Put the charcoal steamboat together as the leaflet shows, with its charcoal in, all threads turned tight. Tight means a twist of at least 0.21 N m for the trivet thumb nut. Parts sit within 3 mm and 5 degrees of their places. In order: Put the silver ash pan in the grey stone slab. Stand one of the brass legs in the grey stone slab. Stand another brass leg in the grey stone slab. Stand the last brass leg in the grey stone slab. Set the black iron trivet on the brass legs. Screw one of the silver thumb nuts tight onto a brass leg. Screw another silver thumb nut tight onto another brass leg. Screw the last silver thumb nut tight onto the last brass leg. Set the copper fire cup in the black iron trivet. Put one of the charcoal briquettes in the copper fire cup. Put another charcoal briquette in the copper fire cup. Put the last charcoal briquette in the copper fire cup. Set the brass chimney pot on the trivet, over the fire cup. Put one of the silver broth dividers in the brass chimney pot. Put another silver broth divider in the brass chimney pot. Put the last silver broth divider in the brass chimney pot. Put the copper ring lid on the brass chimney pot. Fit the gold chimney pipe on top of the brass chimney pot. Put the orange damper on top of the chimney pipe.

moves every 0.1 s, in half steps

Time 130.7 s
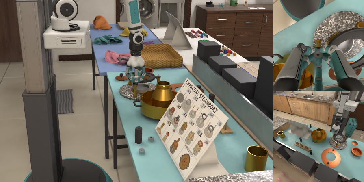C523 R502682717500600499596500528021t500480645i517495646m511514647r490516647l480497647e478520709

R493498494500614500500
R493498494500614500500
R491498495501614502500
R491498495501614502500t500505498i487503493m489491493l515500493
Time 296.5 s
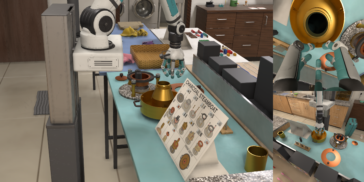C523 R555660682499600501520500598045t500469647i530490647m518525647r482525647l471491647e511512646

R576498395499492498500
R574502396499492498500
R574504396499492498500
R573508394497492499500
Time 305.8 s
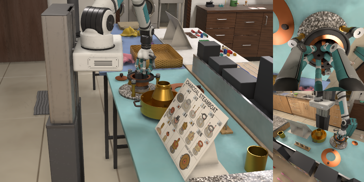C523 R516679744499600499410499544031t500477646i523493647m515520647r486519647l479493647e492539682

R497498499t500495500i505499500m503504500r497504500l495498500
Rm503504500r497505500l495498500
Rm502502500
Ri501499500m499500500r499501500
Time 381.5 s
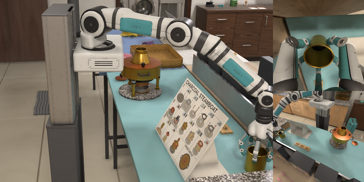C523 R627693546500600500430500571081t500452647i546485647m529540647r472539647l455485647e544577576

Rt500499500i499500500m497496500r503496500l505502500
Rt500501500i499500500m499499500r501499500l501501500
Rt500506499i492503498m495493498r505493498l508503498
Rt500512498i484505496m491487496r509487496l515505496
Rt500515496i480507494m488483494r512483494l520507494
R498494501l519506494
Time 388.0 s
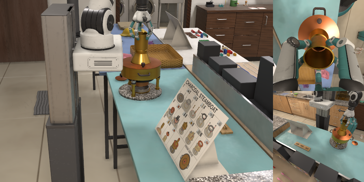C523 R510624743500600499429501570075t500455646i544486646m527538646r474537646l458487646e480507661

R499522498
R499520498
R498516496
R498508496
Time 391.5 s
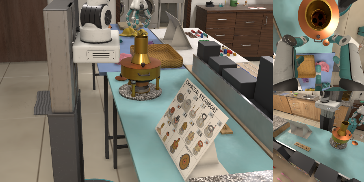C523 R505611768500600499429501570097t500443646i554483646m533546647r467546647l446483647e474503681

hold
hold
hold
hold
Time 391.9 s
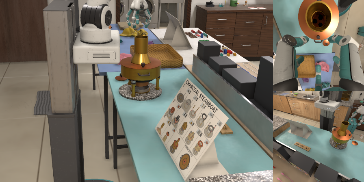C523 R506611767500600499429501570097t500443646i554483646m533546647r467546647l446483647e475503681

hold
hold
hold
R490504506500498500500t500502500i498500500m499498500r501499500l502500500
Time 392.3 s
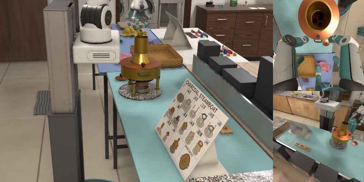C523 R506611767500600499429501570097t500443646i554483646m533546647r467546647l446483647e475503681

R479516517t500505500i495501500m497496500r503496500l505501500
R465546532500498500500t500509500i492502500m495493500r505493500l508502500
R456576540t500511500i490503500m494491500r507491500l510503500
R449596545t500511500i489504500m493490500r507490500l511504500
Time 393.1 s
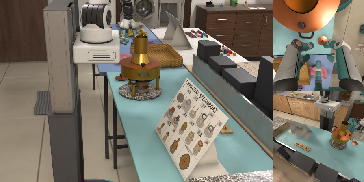C523 R488647785500600499429501570051t500467647i533489647m520527647r480528647l468490647e472523702

R459610536502504499500t500503499i495502498m497496498r503496498l505501498
R462612535503506501500t500501500i499500500m499499500r501499500l501500500
R467614531503506501500t500502500i498500500m499498500r501498500l502501500
R471616525502506499500t500502500i498500500m499498500r501498500l502501500
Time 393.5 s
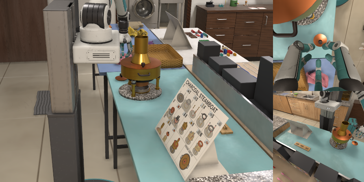C523 R480671792500600499431501573043t500471646i529491646m517524647r482524647l472491647e469541713

R475614519502506499500t500507497i490503496m494492496r506492496l510503496
R486604512503506501500t500501500i499501500m499499500r501499500l502501500
R493586505503506501500t500502499i498501499m498498499r502498499l503501499
R499562498t500505499i494502498m496494498r504494498l506502498
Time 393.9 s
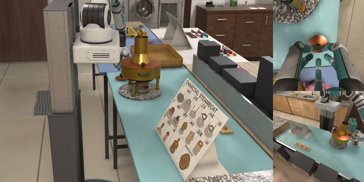C523 R478692795500600499435501576035t500474645i525492645m515520645r485521645l476492645e468560719

R499540498t500498501i503499501m501502501r499502501l498499501
R499518498502500499500t500502499i497501499m498497499r502497499l503501499
R499504498t500496502i504498503m503505503r497505503l495498503
Rr498503502
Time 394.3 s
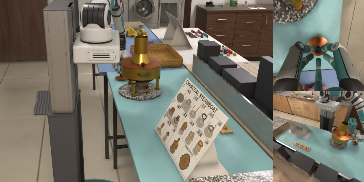C523 R478696795500600500435500576032t500475645i523493645m514519645r486519645l478493645e468565719

Ri503499502l496499502
hold
hold
R501506497500508500500t500503500i497501500m498496500r502497500l504501500
R503514497500514500500t500505500i495502500m497495500r503496500l505502500
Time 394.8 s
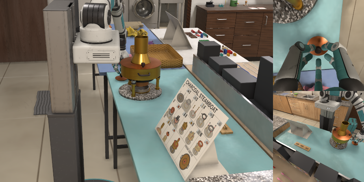C523 R478697795500600500436500577037t500473647i526492647m515522647r484522647l475492647e468566719

R503524497500512500500t500505500r503495500l505502500
R501526497t500505500i495502500m496495500r503495500l506502500
R499518498t500505500i495502500m496495500r503495500l506502500
Rt500505500i495501500m496495500r504495500l506502500
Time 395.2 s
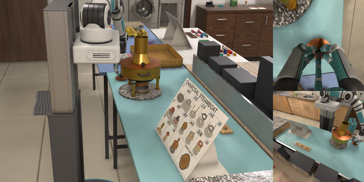C523 R478702795500600499440500580024t500480647i520494647m512516647r488516647l481494647e468570720

Rt500505500i495502500m496495500r504495500l506502500
Rt500501500i494502500m499499499r501499499l501500499
Rt500502498i497501498m497496497r503497497l505501497
Rt500506497i492502495m494492494r506493495l509503495
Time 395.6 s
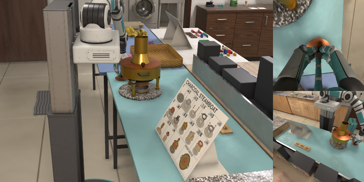C523 R478702795500600500440500580021t500482647i517495648m511515648r489515647l482494648e468570720

Rt500509496i490503493m492488493r508489493l514504493
Rt500507497i491503495m493491495r506491495l511504495
R501492497
R501474497
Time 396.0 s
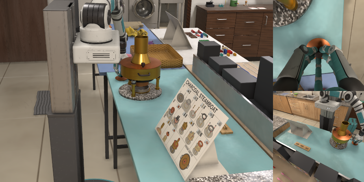C523 R478702795500600500440500580018t500483647i517495647m510514647r490514647l484495647e468570720

R501450497
R501418493502498499500
R505390487500494500500
R512374476500494500500t500508496i490503494m492490493r507490494l512504493
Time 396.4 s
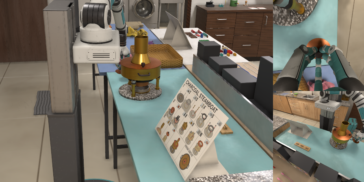C523 R479686794500600500439500579018t500483647i517495647m510514647r490514647l484495647e469555717

R519374466500494500500i489504493m491489492l513505492
R524376460t500509495i488504493m491488492r508489493l514505492
R527376454498496501500
R529378449
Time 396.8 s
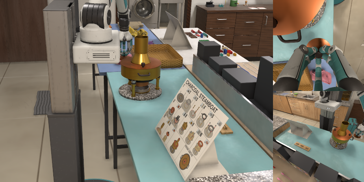C523 R483663787500600501437499577018t500483647i516495646m510514647r490514647l484495647e470531708

R530380447498498501500
R532384446
R533384443497498499500
R536386440
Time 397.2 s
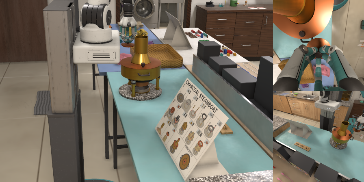C523 R490635775500600501435499576018t500483646i516495646m510514647r490514647l484495647e471513693

R536386440
R537388437
R538390435498502501500
R541394431
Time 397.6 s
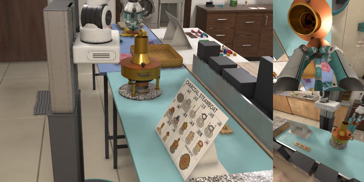C523 R498612762500600500435500576018t500483646i516495646m510514647r490514647l484495647e471499676

R543398430498504501500
R541414431498506501500
R538438435497506499500
R531478448499504498500
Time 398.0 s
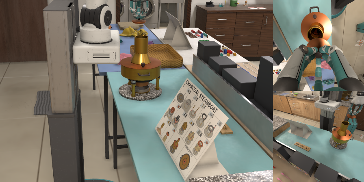C523 R506595748500600500438500578018t500483646i516495646m510514647r490514647l484495647e469492661

R523518462
R512556478498502501500
R504574490
R498566496
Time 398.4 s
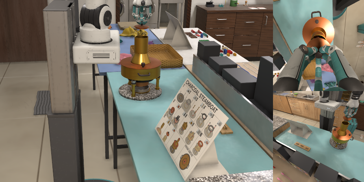C523 R510604743500600499439500579018t500483646i516495646m510514647r490514647l484495647e471493662

R499544498
R498520496
hold
hold
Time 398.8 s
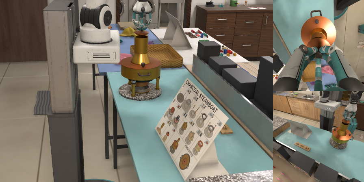C523 R510611743500600499439500579018t500483646i516495646m510514647r490514647l484495647e473494664

hold
hold
R498510501504500498500
R498524501506500498500
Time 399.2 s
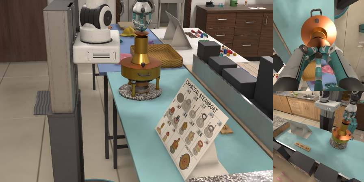C523 R510612743500600501439500579018t500483646i516495646m510514647r490514647l484495647e473494664

R497530499
R499526498
R499514498
hold
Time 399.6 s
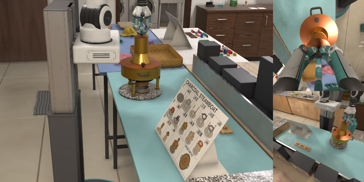C523 R509617743501600502439499579018t500483646i516495646m510513647r490514647l484495647e473495666

Ri489503494r507489493l514506492
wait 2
Rt500505498i494502497m495494497r503494497l507503496
R498498496t500501500i500501500m500499500r501500500l501500500
Rt500499500i501500500m500501500r500501500l499500500
Rm500501500r500501500
Rt500499499i501500499m500501499r499500499l499500499
R499496498t500499499i501499499m501501499r499501499
R499478498t500495499i505498499m503504499r497504499l495498499
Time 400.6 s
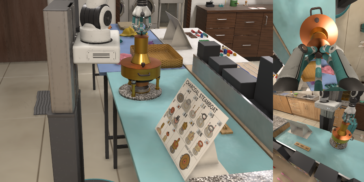C523 R509617743501600502439499579022t500481646i518494646m511516647r489515647l482494647e473495666

R502456495t500491500i508497500m506507499r495507499l491497499
R515440485502504499500t500489501i511497501m507509500r494509500l489496500
R532434472502510499500t500489500i512496501m507510500r493510500l489496500
R555452456500516500500t500489501i512496501m507510501r493510501l489496501
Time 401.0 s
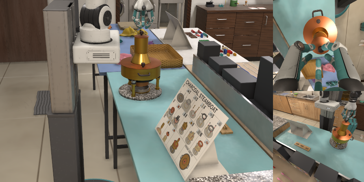C523 R513606741501600502442499581043t500470647i528491646m517524647r483523646l472491646e472492660

R573474442500522500500t500489500i512496500m507510500r493510500l489496500
R584488435500524500500t500488500i511496500m507509500r493510500l489496500
R584490435499524498500t500488500i511496500m507509500r493510500l489496500
R583488433497524499500t500493500m505507500
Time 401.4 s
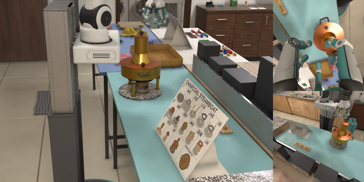C523 R530602728501600502456498590071t500456647i541486647m525535647r475535646l459486647e474491654

R581488434499526498500i504499500l495499500
R574490439500524500500t500499500
R567490447500520500500
R550492458499514498500
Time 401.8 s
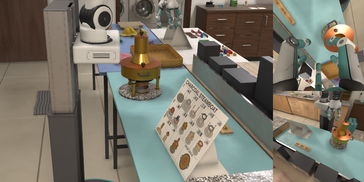C523 R546600715501600502472498596080t500452647i545485647m528539647r472539646l455485647e478491652

R532494472499510498500
R514496486
hold
hold
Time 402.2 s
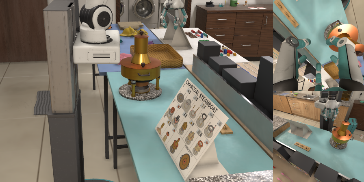C523 R551599712502600502476499597080t500452647i545485647m528539647r472539646l455485647e480492651

hold
hold
hold
hold
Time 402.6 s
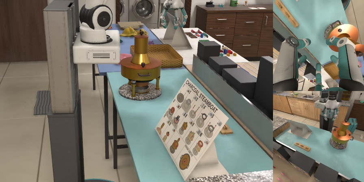C523 R551599712502600502476499597080t500452647i545485647m528539647r472539646l455485647e480492651

R497498497
hold
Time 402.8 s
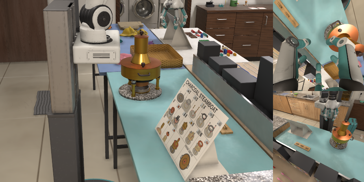C523 R551599712502600502476499597080t500452647i545485647m528539647r472539646l455485647e480491651

hold
hold
hold
hold
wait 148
done
